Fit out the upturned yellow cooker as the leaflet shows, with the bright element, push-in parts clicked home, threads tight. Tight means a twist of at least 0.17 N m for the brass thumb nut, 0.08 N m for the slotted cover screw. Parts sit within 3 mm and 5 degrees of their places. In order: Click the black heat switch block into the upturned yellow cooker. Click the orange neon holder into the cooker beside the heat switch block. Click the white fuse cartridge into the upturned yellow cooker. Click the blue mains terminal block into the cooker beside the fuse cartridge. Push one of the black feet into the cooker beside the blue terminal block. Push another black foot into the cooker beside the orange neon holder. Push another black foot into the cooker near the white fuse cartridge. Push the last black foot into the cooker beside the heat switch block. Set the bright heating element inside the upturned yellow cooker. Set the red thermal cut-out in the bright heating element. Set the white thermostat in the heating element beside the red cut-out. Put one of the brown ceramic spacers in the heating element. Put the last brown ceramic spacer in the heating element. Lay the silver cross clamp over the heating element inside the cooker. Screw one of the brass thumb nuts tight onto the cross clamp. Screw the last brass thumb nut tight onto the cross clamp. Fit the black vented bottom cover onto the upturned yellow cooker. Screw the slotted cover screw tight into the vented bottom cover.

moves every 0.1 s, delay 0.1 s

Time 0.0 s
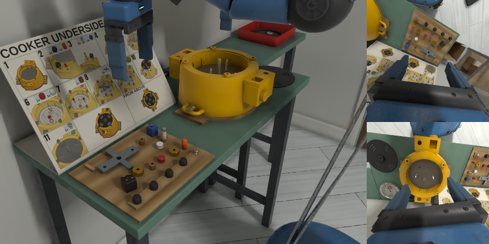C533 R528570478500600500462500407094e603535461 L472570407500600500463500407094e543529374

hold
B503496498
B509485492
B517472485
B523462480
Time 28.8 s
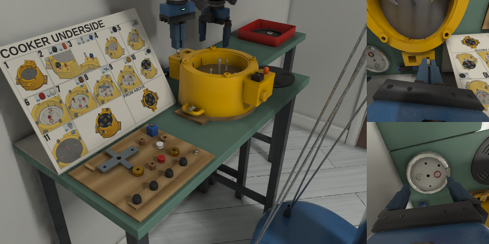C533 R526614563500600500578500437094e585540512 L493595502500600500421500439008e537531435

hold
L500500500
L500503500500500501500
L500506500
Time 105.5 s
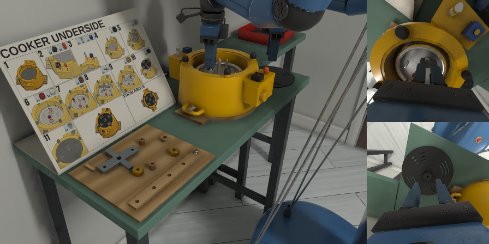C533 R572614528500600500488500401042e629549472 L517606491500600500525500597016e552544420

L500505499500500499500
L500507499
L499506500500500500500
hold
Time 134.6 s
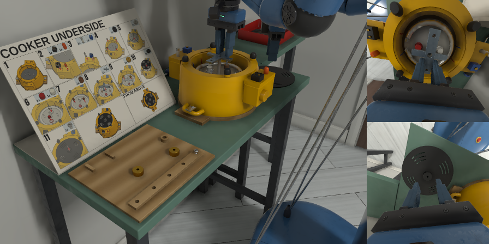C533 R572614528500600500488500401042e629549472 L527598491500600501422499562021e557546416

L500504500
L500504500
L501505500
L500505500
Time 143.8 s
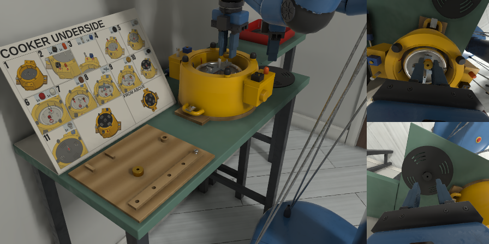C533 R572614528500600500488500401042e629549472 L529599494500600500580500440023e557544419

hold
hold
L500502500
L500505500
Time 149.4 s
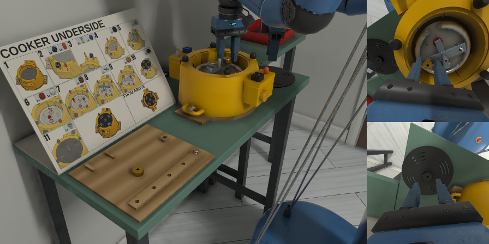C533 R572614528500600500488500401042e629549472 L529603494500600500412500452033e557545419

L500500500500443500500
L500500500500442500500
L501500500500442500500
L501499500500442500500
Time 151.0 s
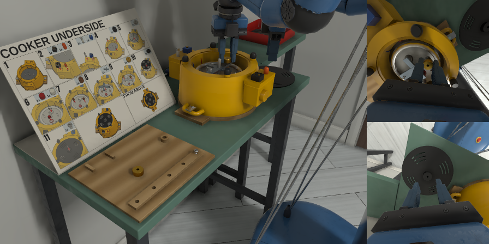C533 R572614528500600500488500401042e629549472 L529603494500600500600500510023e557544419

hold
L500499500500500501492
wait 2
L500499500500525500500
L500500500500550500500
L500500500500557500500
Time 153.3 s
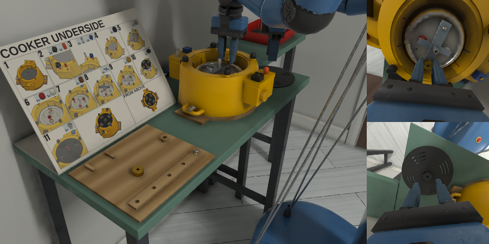C533 R572614528500600500488500401042e629549472 L529603494500600500423499563023e557545419

L500500500500558500500
L500500500499558500500
L500500500499558500500
L500500500500558500500
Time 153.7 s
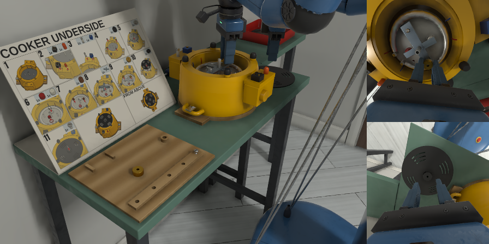C533 R572614528500600500488500401042e629549472 L529603494500600500501500600023e557545419

L500500500500558500500
L500500500500558500500
L500500500500554500510
L500500500500533500500
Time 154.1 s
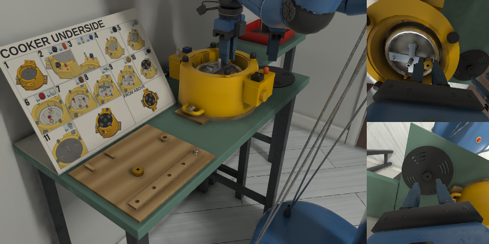C533 R572614528500600500488500401042e629549472 L529603494500600500580500560023e557545419

L500500500500511500500
L500500500500502500500
hold
hold
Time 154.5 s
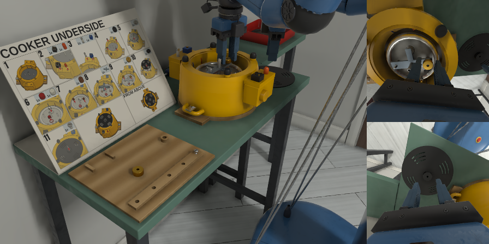C533 R572614528500600500488500401042e629549472 L529603494500600500583500556033e557545419

L500499500500496500500
L500499500500475500500
L500500500500453500500
L500500500500444500500
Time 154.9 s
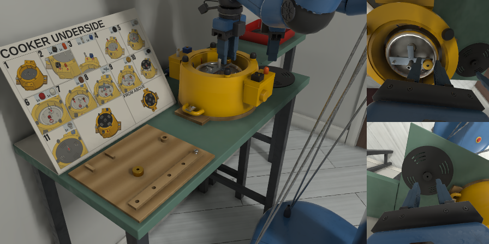C533 R572614528500600500488500401042e629549472 L529603494500600500556500583033e557545419

L500500500500443500500
L501499500500442500500
L501499499500442500500
L500500499500442500500
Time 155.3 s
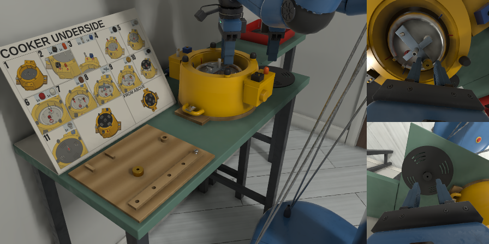C533 R572614528500600500488500401042e629549472 L529603494500600500461500592033e557545419

L500500500500442500500
L500500500500442500500
L500500500500442500500
L500500500500442500500
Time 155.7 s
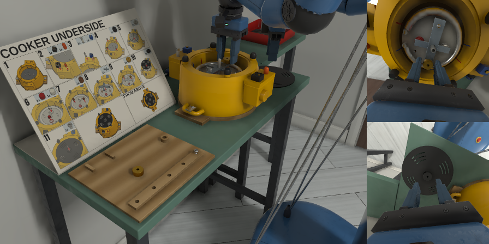C533 R572614528500600500488500401042e629549472 L529603494500600500408499538033e557545419

L500499500500442500500
L500499500500442500500
L500500500500442500500
L500500500500442500500
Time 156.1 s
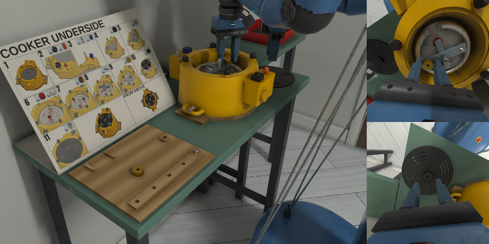C533 R572614528500600500488500401042e629549472 L529603494499600500412499452033e557545419

L500500500500442500500
L500500500500442500500
L500500500500443500500
L500499500500442500500
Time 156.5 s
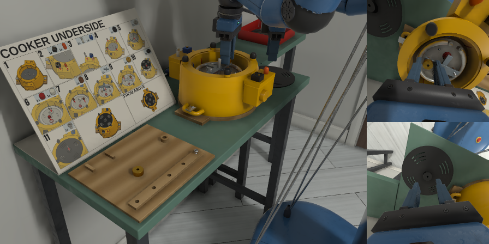C533 R572614528500600500488500401042e629549472 L529603494500600500481499402033e557544420

L500499499500442500500
L500500500501442500500
L500500500501442500500
L500500500500442500500
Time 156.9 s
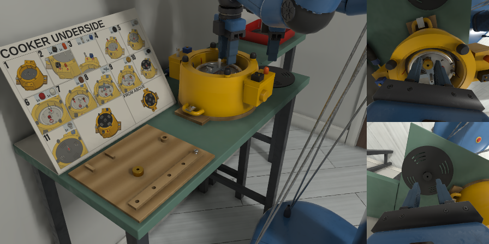C533 R572614528500600500488500401042e629549472 L529603494500600500565500424033e557545419

L500500500500442500500
L500500500500442500500
L501500500500446500485
L501500500500467500500
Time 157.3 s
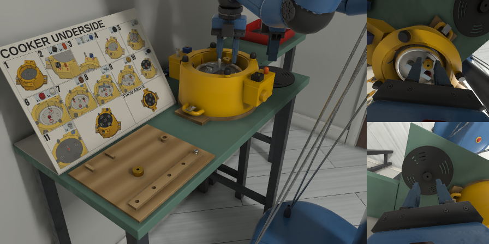C533 R572614528500600500488500401042e629549472 L529603495500600500600500506033e557545419

L500499500500489500500
hold
hold
hold
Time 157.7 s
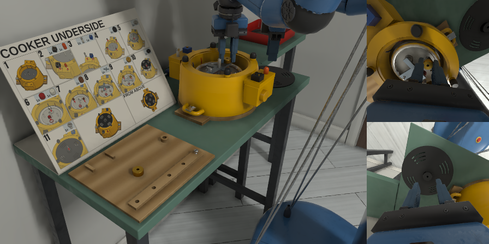C533 R572614528500600500488500401042e629549472 L529603494500600500599500510023e557545419

L500500499500500500491
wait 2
L500500500500525500500
L500500500500550500500
L500500500500557500500
L500500500500558500500
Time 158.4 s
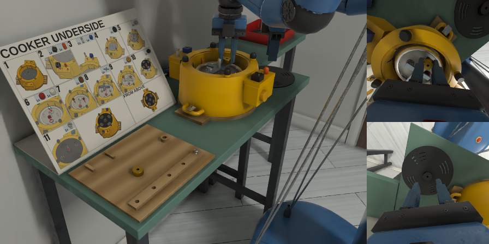C533 R572614528500600500488500401042e629549472 L529603494500600500593500463023e557545419

L500500500500558500500
L500500500500558500500
L500500500500558500500
L500500500500558500500
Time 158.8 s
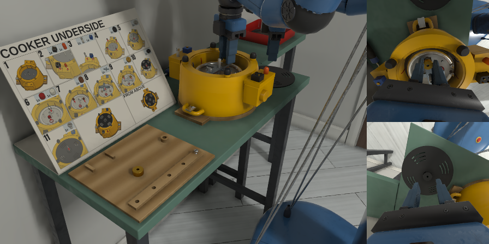C533 R572614528500600500488500401042e629549472 L529603494500600500529500404023e557545419

L500500500500558500500
L500500500500558500500
L500500500500558500500
L500500500500558500500
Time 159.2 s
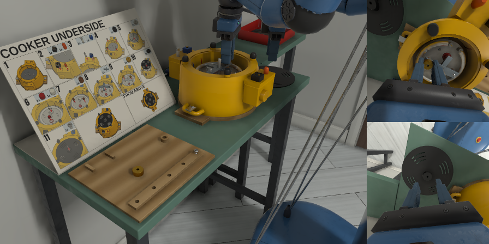C533 R572614528500600500488500401042e629549472 L529603494500600500444500417023e557545419

L500500500500558500500
L500500500500558500500
L500500500500558500500
L500500500500558500500
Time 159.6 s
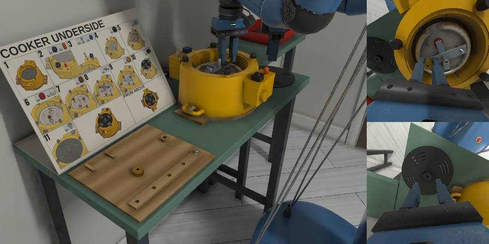C533 R572614528500600500488500401042e629549472 L529603494500600500400500491023e557545419

L500500500500558500500
L500500500500558500500
L500500500500558500500
L500500500500558500500
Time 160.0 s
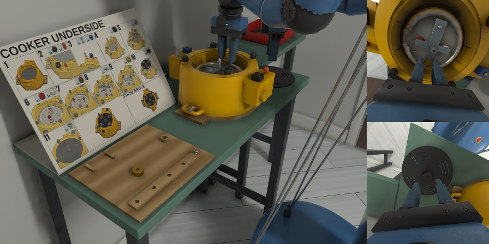C533 R572614528500600500488500401042e629549472 L529603494500600500430500572023e557545419

L500500500500558500500
L501500500500558500500
L501500500500558500500
L501500500500558500500
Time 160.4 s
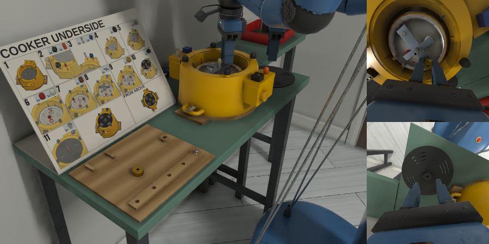C533 R572614528500600500488500401042e629549472 L529603494500600500523500597023e557545419

L501501500500558500500
L500501500500554500510
L500500500500533500500
L500500500500511500500
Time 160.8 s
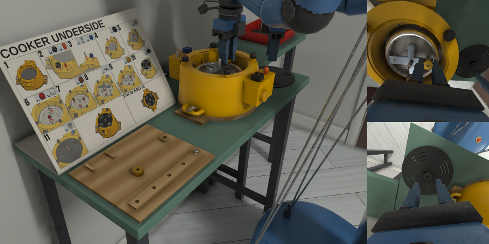C533 R572614528500600500488500401042e629549472 L529603494500600500580500560023e557545419

hold
hold
hold
L500500499500496500500
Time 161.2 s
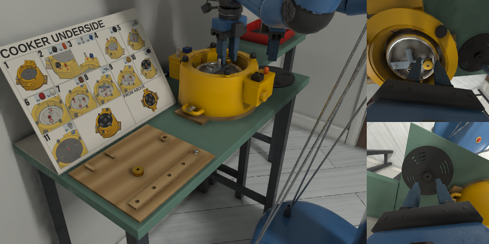C533 R572614528500600500488500401042e629549472 L529603495500600500582500557033e557545419

L500500500500475500500
L500500500500453500500
L500500500500444500500
L500500500500443500500
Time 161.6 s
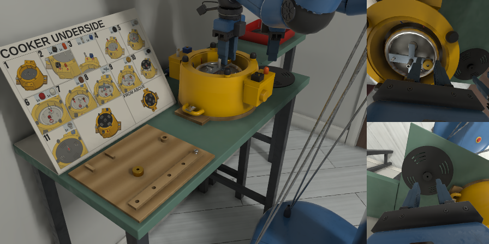C533 R572614528500600500488500401042e629549472 L529604494500600500547500588033e557545419

L500499500500442500500
L501499500499442500500
L501500500499442500500
L500500500500442500500
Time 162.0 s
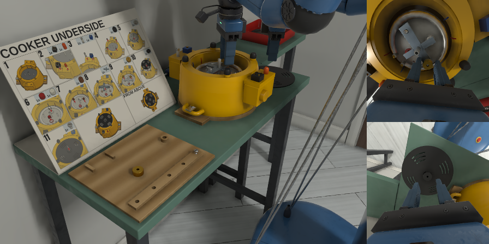C533 R572614528500600500488500401042e629549472 L529603494500600500461500592033e557544420

L500500500500442500500
L500500499500442500500
L500500500500442500500
L500500500500442500500
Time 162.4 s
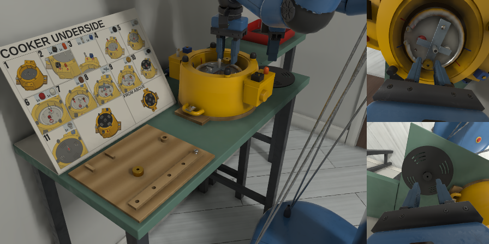C533 R572614528500600500488500401042e629549472 L529604494500600500404500528033e557545419

L500499500500442500500
L500499500500442500500
L500500500500442500500
L500500500500442500500
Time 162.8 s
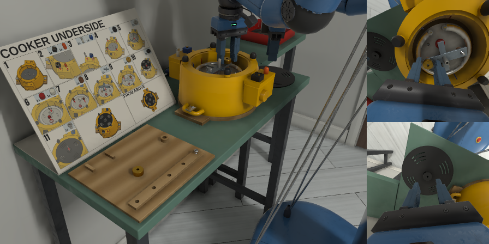C533 R572614528500600500488500401042e629549472 L529603494500600500418500443033e557545419

L500500499500443500500
L500500499500443500500
L500500500500442500500
L500499500500442500500
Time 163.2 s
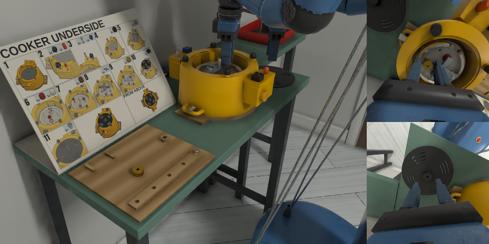C533 R572614528500600500488500401042e629549472 L529604494500600500492500400033e557545419

L500499500500442500500
L500500500500442500500
L500500500500442500500
L500500500500442500500
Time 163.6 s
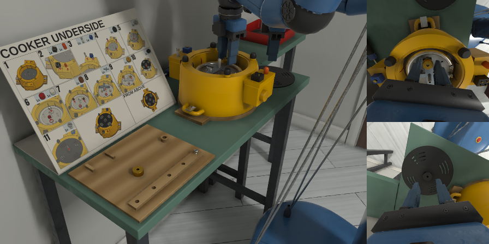C533 R572614528500600500488500401042e629549472 L529604494500600500573500431033e557545419

L500500500500442500500
L500500500500446500485
L500499500500467500500
L501499500500489500500
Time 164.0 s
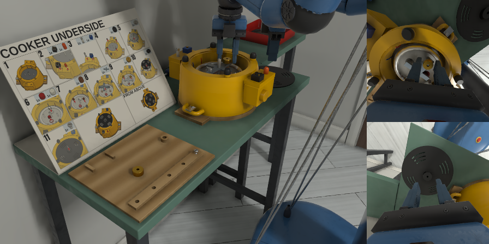C533 R572614528500600500488500401042e629549472 L529604494500600500600500508033e557545419

L501500500
hold
L500500500500500500491
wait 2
L500500500500525500500
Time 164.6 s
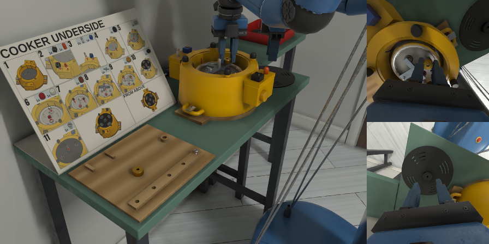C533 R572614528500600500488500401042e629549472 L529603494500600500600500510023e557545419

L500500500500550500500
L500500500500557500500
L500500500500557500500
L500500500500558500500
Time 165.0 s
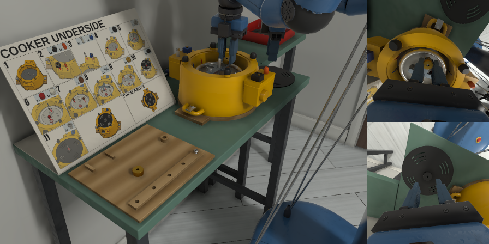C533 R572614528500600500488500401042e629549472 L529603494500600500576500435023e557544419

L500500500500558500500
L500501500500558500500
L500501500500558500500
L500501500500558500500
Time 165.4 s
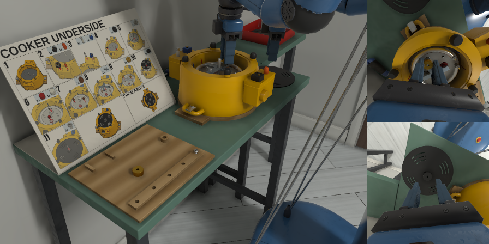C533 R572614528500600500488500401042e629549472 L529603494500600500497500400023e557544419

L500501500500558500500
L500501500500558500500
L500501500500558500500
L500501500500558500500
